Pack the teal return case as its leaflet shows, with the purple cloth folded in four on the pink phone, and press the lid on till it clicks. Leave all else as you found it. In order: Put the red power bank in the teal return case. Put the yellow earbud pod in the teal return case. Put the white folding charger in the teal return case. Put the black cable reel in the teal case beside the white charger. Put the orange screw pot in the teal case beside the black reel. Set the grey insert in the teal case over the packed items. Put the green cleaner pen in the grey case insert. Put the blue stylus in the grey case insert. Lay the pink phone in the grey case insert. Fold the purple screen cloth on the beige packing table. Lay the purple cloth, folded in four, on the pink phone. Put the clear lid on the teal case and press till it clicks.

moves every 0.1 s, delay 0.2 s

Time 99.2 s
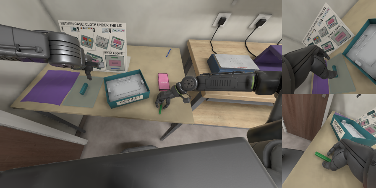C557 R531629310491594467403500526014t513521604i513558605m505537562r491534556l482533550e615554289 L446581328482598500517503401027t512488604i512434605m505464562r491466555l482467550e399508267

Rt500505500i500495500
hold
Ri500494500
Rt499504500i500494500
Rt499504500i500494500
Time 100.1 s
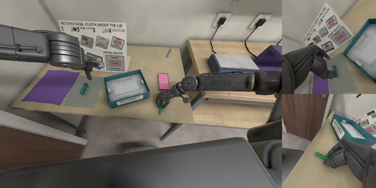C557 R531629310491594467403500526003t513528605i513550606m505537562r491534556l482533550e615554289 L446581328482598500517503401027t512488604i512434605m505464562r491466555l482467550e399508267

Rt501509497i502489496m500500497r500500497l501500498
hold
R500499499t501510497l501500498
R500490499i501490496m500500497r500500498l501500498
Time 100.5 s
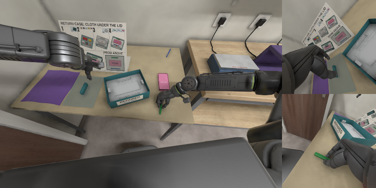C557 R531629310491594467403500526001t513528604i514547606m505537561r492534554l482533549e615554289 L446581328482598500517503401027t512488604i512434605m505464562r491466555l482467550e399508267

R500478499r500500498
R500463499t501507498i501493497m500500497r500500498l500500498e507485493
R499453499t501505499i501495499r500500498e506482491
R497449500500501500500t501506499r500501498l500501499e505482492
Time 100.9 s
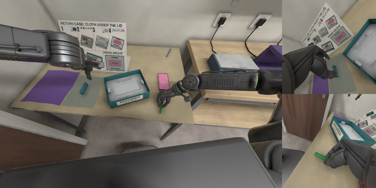C557 R531625310491594467403500526001t513529604i513547606m505537557r492534552l483533547e615553288 L446581328482598500517503401027t512488604i512434605m505464562r491466555l482467550e399508267

R494452503500502501500i501493498r500501499e504484494
R484465511502508503500t500507498i501491497e497487503
R474481520504514505500t500508498l500501499
R466492526506518506500i501492497m500500499r500501499
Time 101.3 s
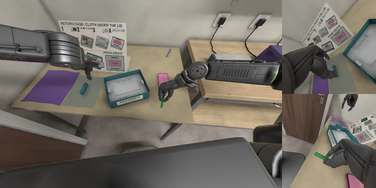C557 R530608311490594468404499528001t513528605i514548606m505537556r492535550l482534545e618547285 L446581328482598500517503401027t512488604i512434605m505464562r491466555l482467550e399508267

R463497529507520506500t501509497
R462499529507520507500t502510497i502491497l500500499
R461499528507520507500t502511497i502490497m500501498r500500499e476498526
R461499527507519508500r500501498l500500499e478512524
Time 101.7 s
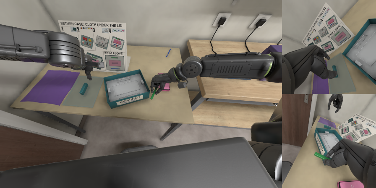C557 R518605321478595478412491547001t513529605i513548606m505537555r492535549l482535545e613543290 L446581328482598500517503401027t512488604i512434605m505464562r491466555l482467550e399508267

R461499528507519508500t501510497i501489496
R461498529507520508500t501509497m500500499
R461499530507521508500
R460498529508521508500
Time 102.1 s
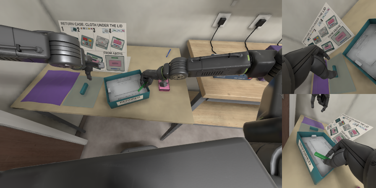C557 R504605332467594491427480565001t513529605i513548606m505538554r492536547l482535543e605545299 L446581328482598500517503401027t512488604i512434605m505464562r491466555l482467550e399508267

R460498529508521508500
R460498529508521508500
R461500529507521508500e456533517
R464503526507520507500
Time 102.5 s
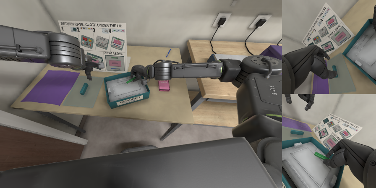C557 R490604343459591508447469579002t513529605i513547606m505538553r492536547l482535543e595559306 L446581328482598500517503401027t512488604i512434605m505464562r491466555l482467550e399508267

R468507523507518506500
R478516515505512504500
R488523507
R497521501
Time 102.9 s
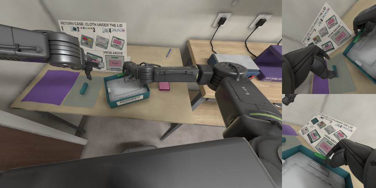C557 R477605353456586525468459586002t513529605i513547606m505538553r492536547l482535543e581569311 L446581327482598500517503402027t512488604i512434605m505464562r491466555l482467550e399507267

R500513499t501507498i501493498
Rt502506498i501495498m500499502r500499501l500500501
Rr500499502
R500500499t501506498m500499503r500499502l501499502
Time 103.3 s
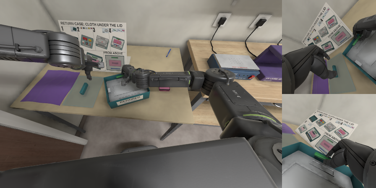C557 R475611354455585527472458586002t513528605i513548606m505538553r492536547l482535543e576576310 L446581327482598500517503401027t512488604i512434605m505464562r491466555l482467550e399507267

Rr500499502
hold
hold
R502506501500499499500
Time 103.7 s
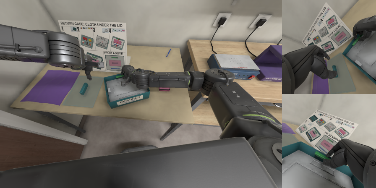C557 R475611354455585527472458586001t514529604i513548606m505537556r492535550l482534545e576576310 L446581328482598500517503401027t512488604i512434605m505464562r491466555l482467550e399508267

R503513502500498499500
R504515502501498499500
R503512500e500503499
R502508499
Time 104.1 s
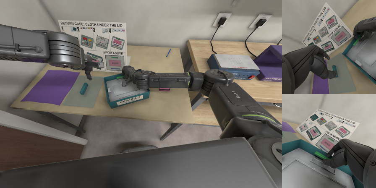C557 R476614355456586527470458586001t514529604i513548606m505537556r492535550l482534546e576577310 L446581328482598500517503401027t512488604i512434605m505464562r491466555l482467550e399508267

R500505499500500500500
R500504499
hold
hold
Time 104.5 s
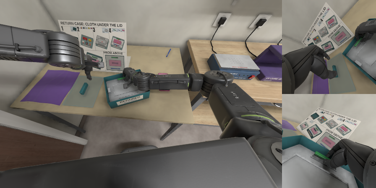C557 R476617355456586527469457585001t514529604i513548606m505537556r492535550l482534546e576578310 L446581327482598500517503401027t512488604i512434605m505464562r491466555l482467550e399507267

hold
hold
Rt500504499i501495499
Rt500501500i500498500
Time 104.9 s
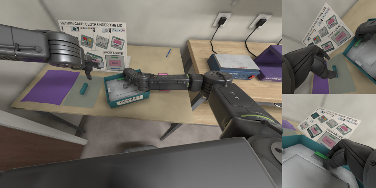C557 R476618355456586527469458585001t514529604i513548606m505537556r492535550l482534546e576578309 L446581328482598500517503401027t512488604i512434605m505464562r491466555l482467550e399507267

Rt500499500i500501500
Rt500498500
Rt500497500i500501499
Rt500497500i500502499
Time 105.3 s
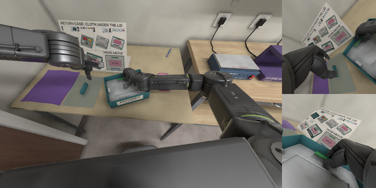C557 R476618355456586527469458585002t514529604i513550606m505537556r492535550l482534546e576578309 L446581328482598500517503401027t512488604i512434605m505464562r491466555l482467550e399507267

Rt500495500i499504499
Rt500494500i499504500
Rt500494501
Rt500499500i500502500m500500502r500500502l500500501
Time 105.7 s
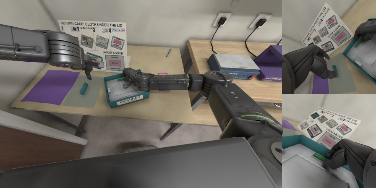C557 R476618355456586527469458585006t514526604i513553605m505537557r492535550l482534546e576578309 L446581328482598500517503401027t512488604i512434605m505464562r491466555l482467550e399507267

R500498499t499501500i500501500r500499502
R500488499t499502500m500500502r500499503l500500501
R501476499m500500502l500500501
R506464499500500499500m500500502l500500501
R513460499500500498500i500499500m500500502r500500502l500500501
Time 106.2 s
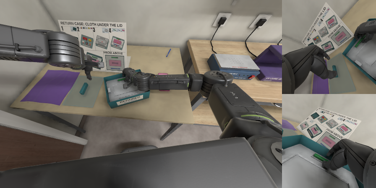C557 R476617355456586527469458585010t513523604i513555605m505536558r492534552l482534547e576578310 L446581327482598500517503401027t512488604i512434605m505464562r491466555l482467550e399507267

R530471498500499495500m500500502l500500501e526471499
R547486498500498492500m500500502l500500501e539473491
R560498497499497490500l500499502e546474484
R565502497499497489500
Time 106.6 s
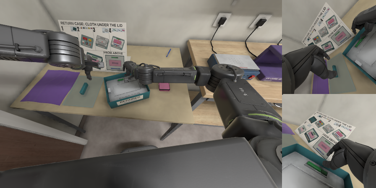C557 R480605355458587527468458585009t513524604i513555605m505536561r492533555l482533548e581570311 L446581327482598500517503401027t512488604i512434605m505464562r491466555l482467550e399507267

R566503497499497489500
R566503497499497489500
R566503497500497489500e542480468
R566504497500497489500e539479466
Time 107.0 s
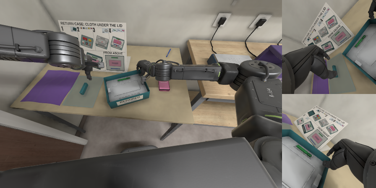C557 R502605354468591525460463584009t513524604i513555605m505536562r492533555l482532550e598562304 L446581327482598500517503401027t512488604i512434605m505464562r491466555l482467550e399508267

R566504498499497489500
R565504497499497489500
R565504497499498488500
R565503497499498488500
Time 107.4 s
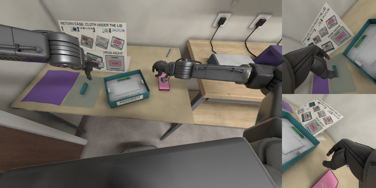C557 R526607353480595524453469583009t513524604i513555605m505536562r492533555l482532550e612555292 L446581328482598500517503401027t512488604i512434605m505464562r491466555l482467550e399508267

R565503497499498489500
R565503497500497489500
R565504497500497489500
R561503497500497489500
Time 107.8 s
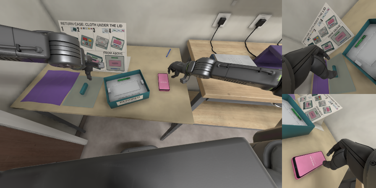C557 R550608353492597523447477581009t513524604i513555605m505536562r492533555l482532550e622551278 L446581328482598500517503401027t512488604i512434605m505464562r491466555l482467550e399508267

R541502498
R520500499500499496500
hold
R500499499
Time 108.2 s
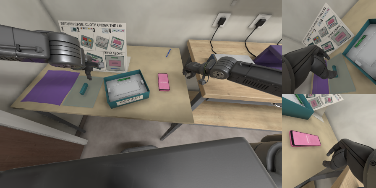C557 R571609352503597523442483579009t513524604i513555605m505536562r492533555l482532550e627551267 L446581328482598500517503401027t512488604i512434605m505464562r491466555l482467550e398508267

hold
hold
hold
B503500504
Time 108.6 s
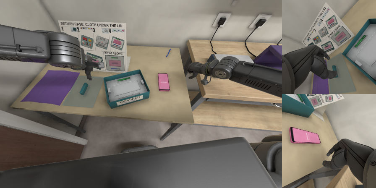C557 R573610352504597523441484579009t513524604i513555605m505536562r492533555l482532550e627551266 L446581328482598500517503401027t512488604i512434605m505464562r491466555l482467550e399508267

B511500515
B522501531
B533502546
B542503558
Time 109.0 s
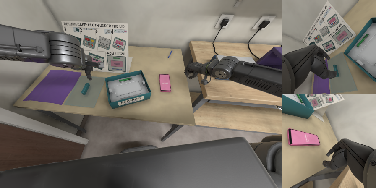C557 R572609353504597523441484579009t513524604i513555605m505536562r492533555l482532550e627551265 L446581328482598500517503402027t512488604i512434605m505464562r491466555l482467550e399508269

B547504566
B550504570
B549504569
B545503564
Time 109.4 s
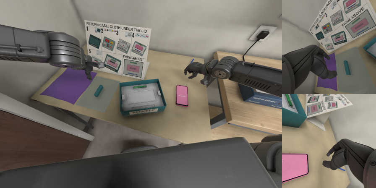C558 R572610352504597522441484579009t513524604i513555605m505536562r492533555l482532550e628551260 L446581328482598500517503401027t512488604i512434605m505464562r491466555l482467550e400508267

B538503554
B529502541
B518501526
hold
